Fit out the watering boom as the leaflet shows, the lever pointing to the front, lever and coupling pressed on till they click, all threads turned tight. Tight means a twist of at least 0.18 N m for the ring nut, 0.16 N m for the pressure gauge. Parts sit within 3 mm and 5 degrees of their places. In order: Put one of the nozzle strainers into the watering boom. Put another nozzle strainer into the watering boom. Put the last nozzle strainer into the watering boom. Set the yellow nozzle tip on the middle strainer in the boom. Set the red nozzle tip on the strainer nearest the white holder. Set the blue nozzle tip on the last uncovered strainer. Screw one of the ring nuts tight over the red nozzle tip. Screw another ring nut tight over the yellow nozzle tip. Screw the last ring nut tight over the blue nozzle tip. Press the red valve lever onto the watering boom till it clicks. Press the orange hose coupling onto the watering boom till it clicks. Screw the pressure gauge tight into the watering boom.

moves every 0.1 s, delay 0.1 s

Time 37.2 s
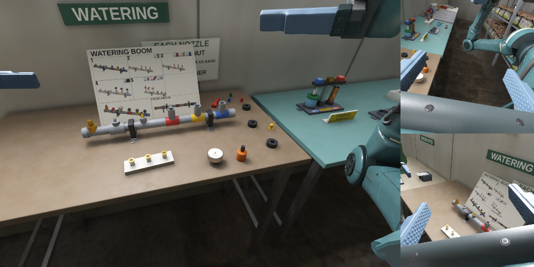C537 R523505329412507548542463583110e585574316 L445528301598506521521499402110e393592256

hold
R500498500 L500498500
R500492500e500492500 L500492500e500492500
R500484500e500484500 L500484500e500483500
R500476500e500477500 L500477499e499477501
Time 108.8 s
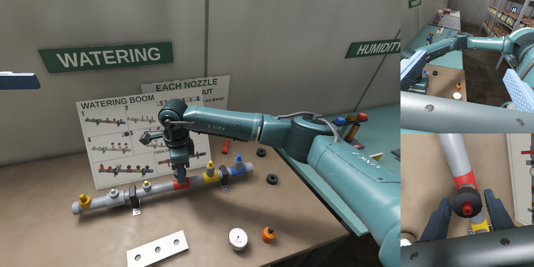C537 R483617351500600500469500595047e554564327 L445529301598506521521499402110e393592256

R500500500500442500500
R500500500500442500500
R500500500500442500500
R500500500500454500500
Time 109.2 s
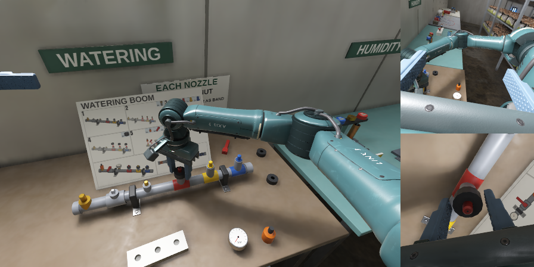C537 R483617351500600500408500540047e554561328 L445529301598506521521499402110e393592256

R500500500500477500500
hold
hold
R500500500500500500500
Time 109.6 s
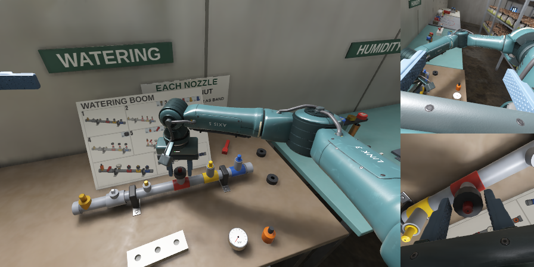C537 R483617351500600500400500500047e555560328 L445529301598506521521499402110e393592256

hold
hold
R500500500500500500486
hold
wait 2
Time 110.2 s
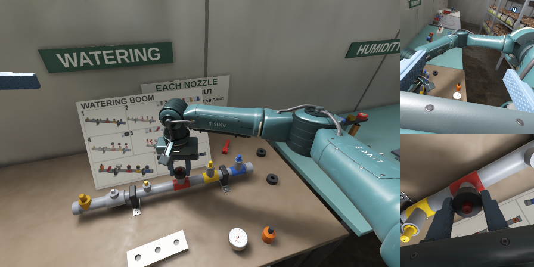C537 R483617351499600500400499500037e555560328 L445529301598506521521499402110e393592256

hold
R501500500500500499495
R501500500500512499500e499505499
R501500500500535500500
R501500500500552500500
R501500500500557500500
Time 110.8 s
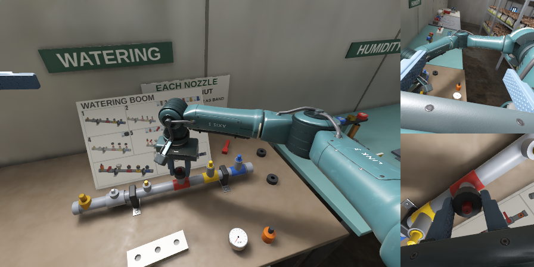C537 R483617351500600500402500521037e555562327 L445529301598506521521499402110e393592256

R501500500500558500500
R500500500500558500500
R500500500500558500500
R500500500500558500500
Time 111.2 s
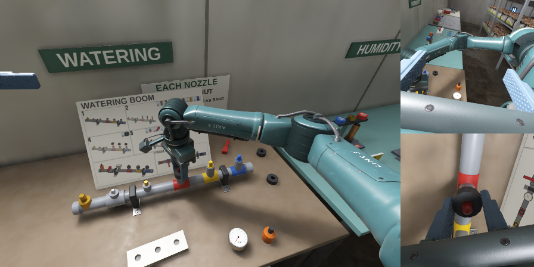C537 R483617351500600500450500587037e554564327 L445529301598506521521499402110e393592256

R500500500500558500500
R500500500501558500500
R500500500501558500500
R500500500501557500500
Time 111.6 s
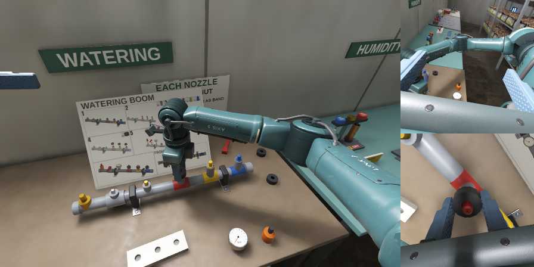C537 R483617351500600500541500591037e554567326 L445529301598506521521499402110e393592256

R500500500501558500500
R500500500501558500500
R500500500501558500500
R500500500501558500500
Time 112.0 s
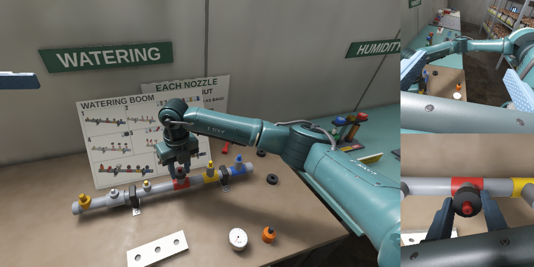C537 R483617351500600500595500532037e553570325 L445529301598506521521499402110e393592256

R500500500501558500500
R500500500500558500500
R500500500500558500500
R500500500500558500500
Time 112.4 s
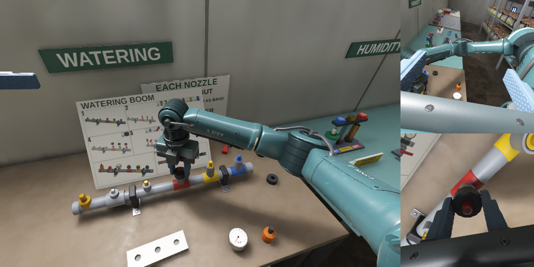C537 R483617351500600500587500451037e552573324 L445529301598506521521499402110e393592256

R500499500500558500500
R500499500500558500500e495512495
R500499500500546500500
R500499500501523500500
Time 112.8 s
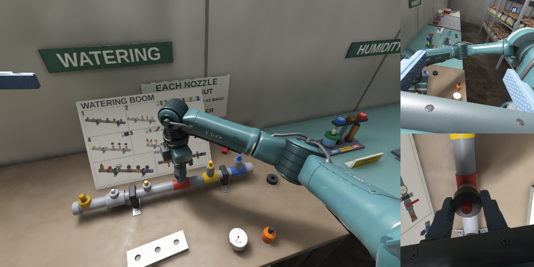C537 R483617351500600500532500405037e551576323 L445529301598506521521499402110e393592256

R500499500500507500500
hold
hold
R500499500500499500510
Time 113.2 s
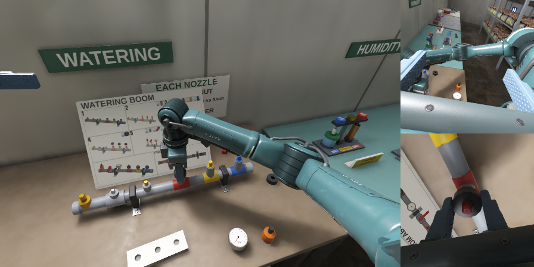C537 R483617351500600500511500401037e551578322 L445529301598506521521499402110e393592256

hold
hold
hold
R500501500500488500500
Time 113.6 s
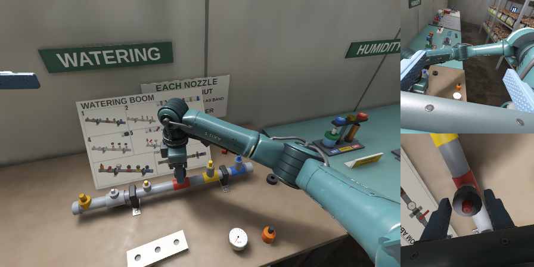C537 R483617351500600500512500401047e551578322 L445529301598506521521499402110e393592256

R500501500500466500500
R500500500500449500500
R501500500500443500500
R500500500500442500500
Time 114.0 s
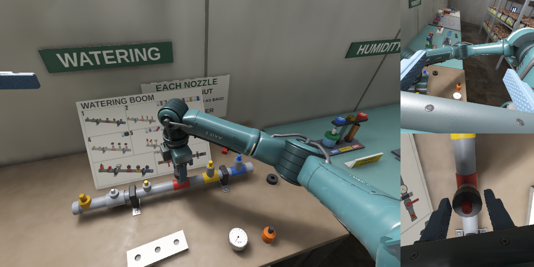C537 R483617351500600500551500414047e552575323 L445529301598506521521499402110e393592256

R500500500500442500500
R500500500500442500500
R501500500500442499500
R500500500500442499500
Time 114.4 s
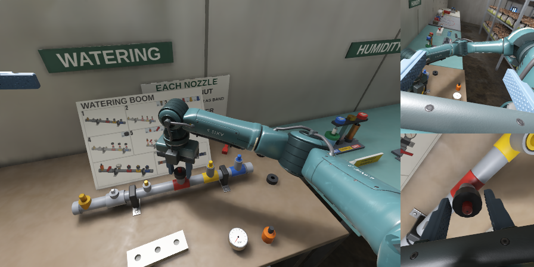C537 R483617351500600500600500491047e553570325 L445529301598506521521499402110e393592256

R500500500499443500500
R500500500499442500500
R500500500500442500500
R500500500500442500500
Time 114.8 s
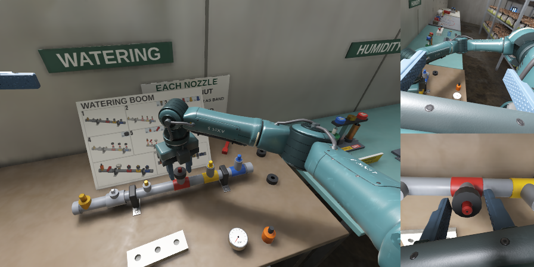C537 R483617351500600500574500568047e554567326 L445529301598506521521499402110e393592256

R500500500499442500500
R500500500500442500500
R500500500500442500500
R500500500500442500500e500497501
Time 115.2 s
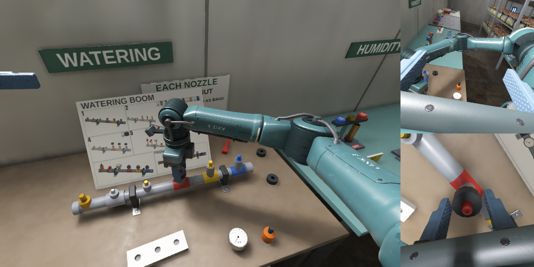C537 R483617351500600500509500600047e554564327 L445529301598506521521499402110e393592256

R500499500499443500500
R500500500499443499500
R501500500500442499500
R500500500500442500500
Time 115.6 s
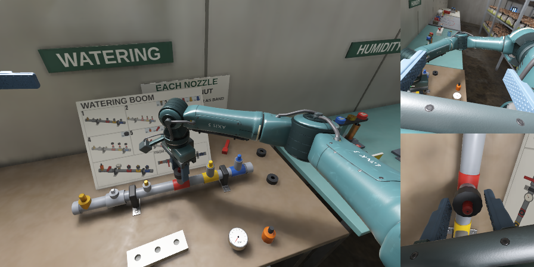C537 R483617351500600500433500574047e554563327 L445528301598506521521499402110e393592256

R500500500500443500500
R500500500499442500500
R500500500499442500500
R500500500500455500500
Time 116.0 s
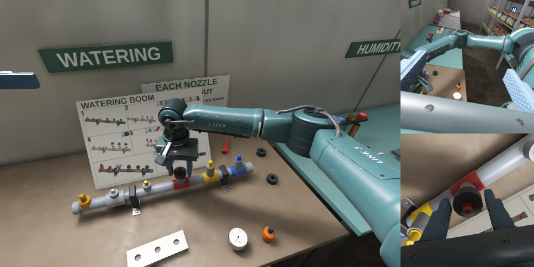C537 R483617351500600500401500489047e554560328 L445528301598506521521499402110e393592256

R500500500500476500500
hold
hold
hold
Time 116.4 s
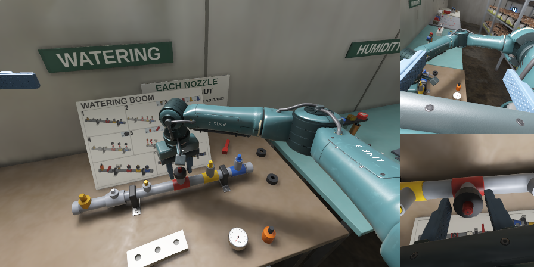C537 R483617351500600500409500459047e554559328 L445528301598506521521499402110e393592256

R500500500500500500486
hold
hold
hold
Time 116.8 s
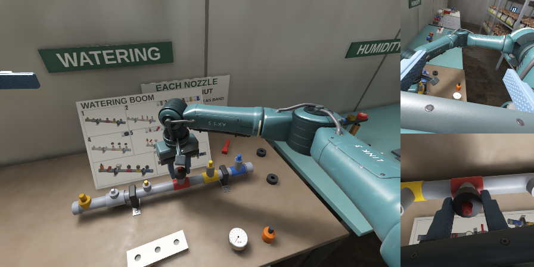C537 R483617351500600500409500459037e554559328 L445529301598506521521499402110e393592256

R501500500500513500500
R501500500500535500495
R501500500500552500500
R501500500501557500500
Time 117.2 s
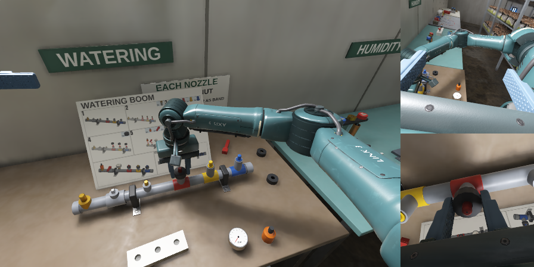C537 R483617351500600500402500480037e555560328 L445529301598506521521499402110e393592256

R501500500501558500500
R501500500500558500500
R501500500500559500500
R501500500500559500500
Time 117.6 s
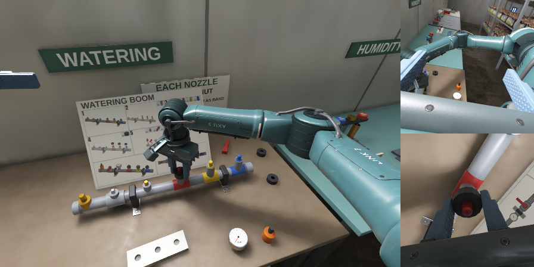C537 R483617351500600500425500566037e554562327 L445529301598506521521499402110e393592256

R501500500500559500500e500508498
R501500500501559500500
R501500500501559500500
R501500500501558500500
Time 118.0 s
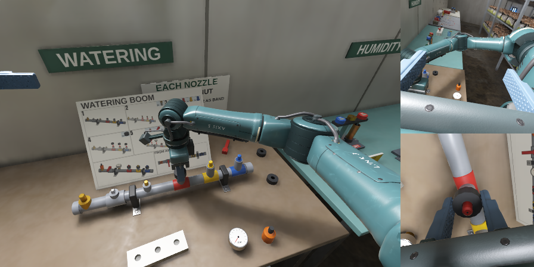C537 R483617351500600500500500600037e554565327 L445529301598506521521499402110e393592256

R501500500501558500500
R501500500501559500500
R501500500501559500500
R501500500501558500500
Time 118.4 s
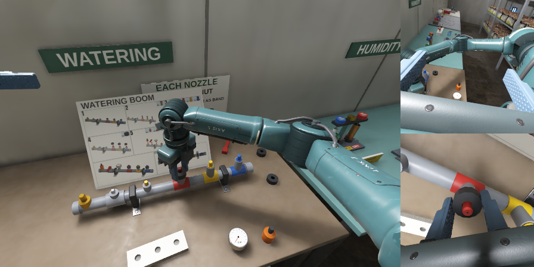C537 R483617351500600500567501575037e554567326 L445529301598506521521499402110e393592256

R500500500501558500500
R500500500500559500500
R500500500500558500500
R500500500500558500500
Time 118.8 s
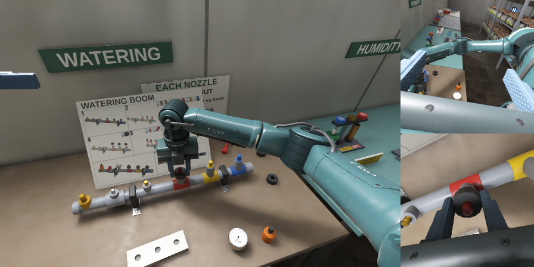C537 R483618351499600500600501500037e553570325 L445529301598506521521499402110e393592256

R500500500500558500500e496511496
R500500500500558500500
R500500500500558500500
R500499500500558500500
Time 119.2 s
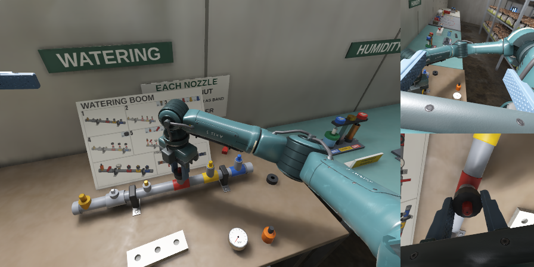C537 R483618351500600500559500419037e552575323 L445529301598506521521499402110e393592256

R500499500500546500500
R500499500500523500500
hold
hold
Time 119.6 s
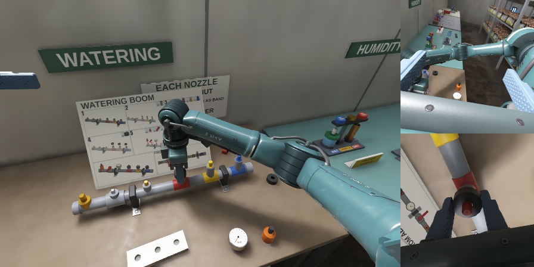C537 R483618351500600500512500401037e551577322 L445529301598506521521499402110e393592256

hold
hold
hold
R500498500
hold
hold
R500498500500500500510
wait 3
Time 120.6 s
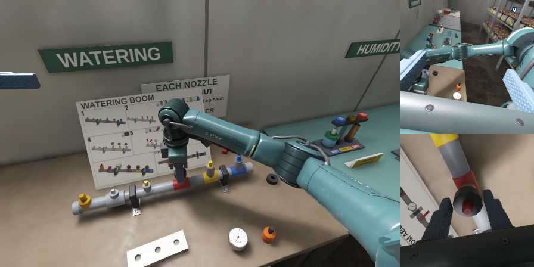C537 R483617351500600500511500401047e551577322 L445529301598506521521499402110e393592256

R500501500500488500500
R500501500500468500500
R500500500500453500500
R500500500500447500500
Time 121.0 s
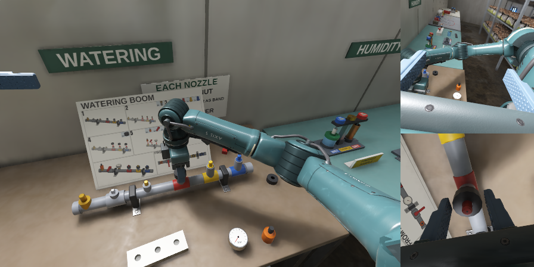C537 R483617351500600500531500405047e551576323 L445529301598506521521499402110e393592256

R500500500500446500500
R500500500500447500500
R500500500500447500500
R500500500500447500500
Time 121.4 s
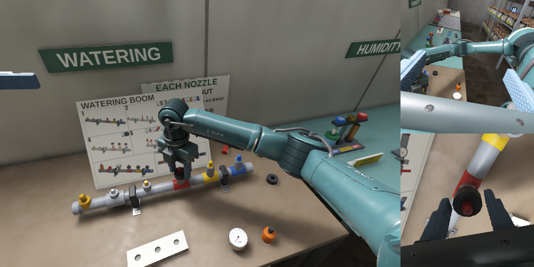C537 R483617351500600500589500454047e553572324 L445529301598506521521499402110e393592256

R500500500500447500500
R500500500500447499500
R500500500500447500500
R500500500499447500500
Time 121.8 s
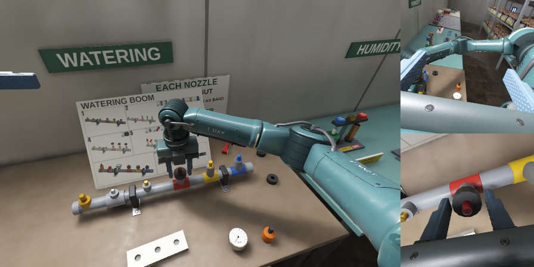C537 R483617351500600500593500537047e554568326 L445529301598506521521499402110e393592256

R501500500500447500500
R500500500500446500500e500497501
R500500500500446500500
R500500500500446500500
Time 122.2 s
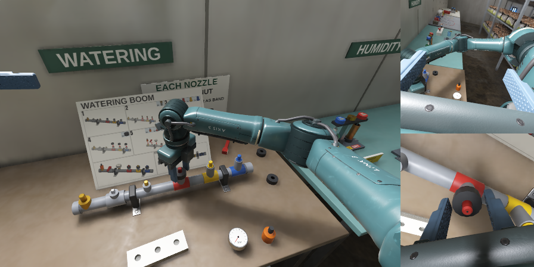C537 R483617351500600500550500587047e554566326 L445529301598506521521499402110e393592256

R501500500500447500500
R500500500500447500500
R500500500500447499500
R500500500500447499500
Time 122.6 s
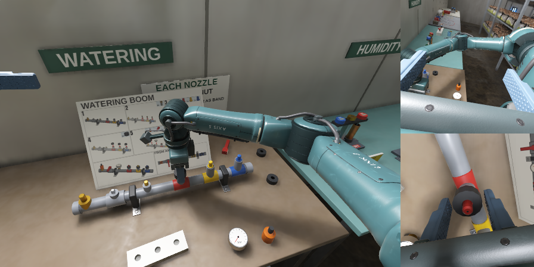C537 R483617351499600500474500597047e554564327 L445529301598506521521499402110e393592256

R500500500499447500500
R500500500499447500500
R500500500500447500500
R500500500500447500500
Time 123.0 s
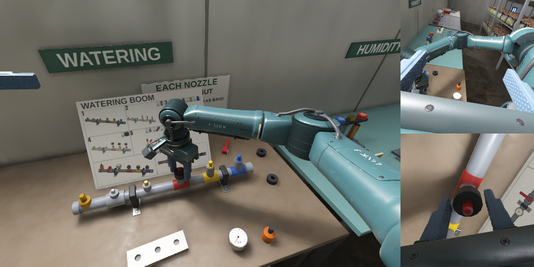C537 R483617351500600500410500544047e554561328 L445529301598506521521499402110e393592256

R500500500500458500500
R500500500500478499500
hold
hold
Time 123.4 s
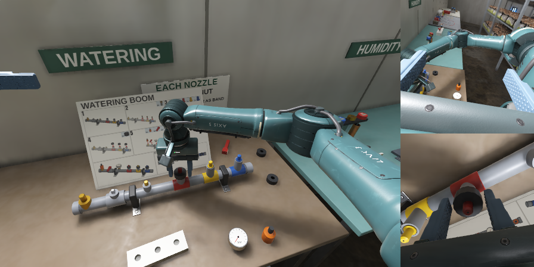C537 R483617351500600500400500497047e554560328 L445529301598506521521499402110e393592256

hold
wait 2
R500501500
hold
hold
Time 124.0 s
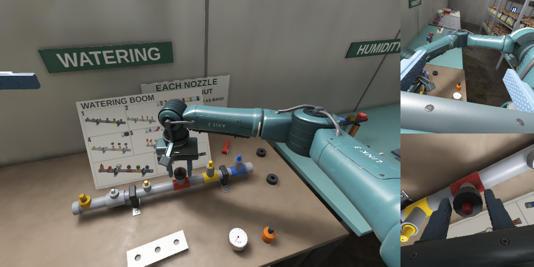C537 R483618351500600500400500497047e554560328 L445529301598506521521499402110e393592256

hold
R500500500500500500482
hold
hold
hold
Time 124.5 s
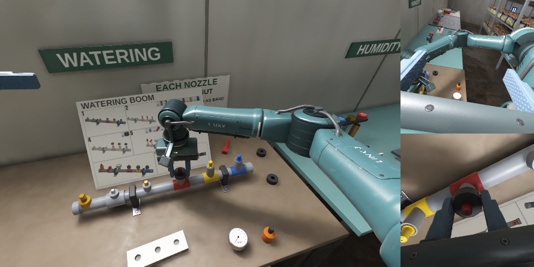C537 R483618351500600500400500497037e554560328 L445529301598506521521499402110e393592256

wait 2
R501500500500512500490
R501500500500533500500
R501500500500549501500
R501500500500554501500
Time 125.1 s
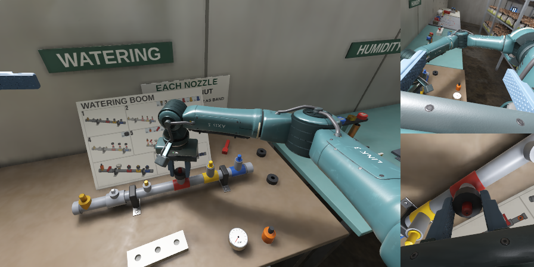C537 R483618351500600500404500526037e554561328 L445529301598506521521499402110e393592256

R501500500500555501500
R501500500501556501500
R501500500501556501500
R501500500501556501500
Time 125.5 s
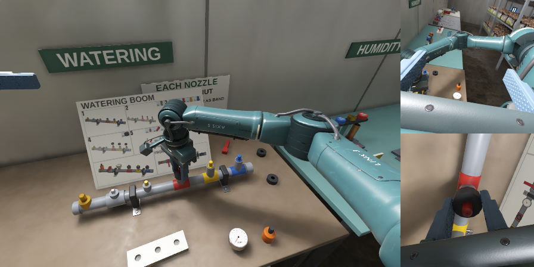C537 R483618351500600499442501582037e554563327 L445529301598506521521499402110e393592256

R501500500501556500500e501508498
R501500500501556500500
R501500500502555500500
R501500500502555500500
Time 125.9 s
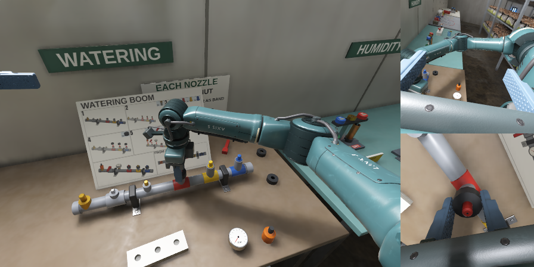C537 R483618351500600499528501596037e554566326 L445529301598506521521499402110e393592256

R501500500501556499500
R501500500501556499500
R501500500501555499500
R501500500501554499500
